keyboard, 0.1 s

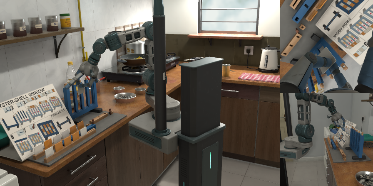R -342 473 1665, -48 86 15, -73 -49 47, 0, tips 0 5 148, 126 0 136, 0 20 158, -127 0 135. Base. Camera 1548, -1 30 95, 100 4 0

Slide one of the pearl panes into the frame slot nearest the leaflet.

> a11 r13 w15
